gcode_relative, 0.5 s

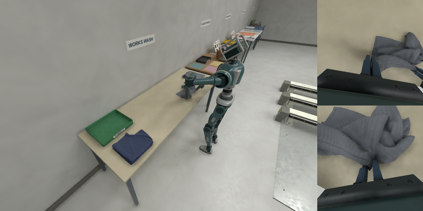R 411 -166 41, 49 28 -82, 49 -87 -1, 15. L 467 138 218, 46 -6 -89, -16 -99 -1, 4. Base. Camera -185 1534 1110, 48 -61 -62, -80 -61 -2

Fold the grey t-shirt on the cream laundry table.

T1 G91 G1 X-1.1 Y0.8 Z4.6 A0.0 B0.0 C0.0 S0.1
T2 G91 G1 X0.0 Y0.0 Z0.0 A0.0 B0.0 C0.0 S5.6
